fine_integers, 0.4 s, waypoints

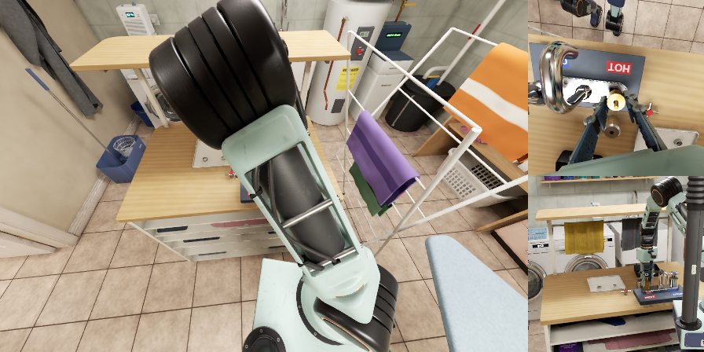R 426 254 90, 0 0 -100, -58 81 0, 34. Camera -7 146 646, 60 9 -80, 15 -99 0
42635,25384,9013,9566,-29921,15,3427

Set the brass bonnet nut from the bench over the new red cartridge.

42639,25385,9014,9583,-29912,2,4548
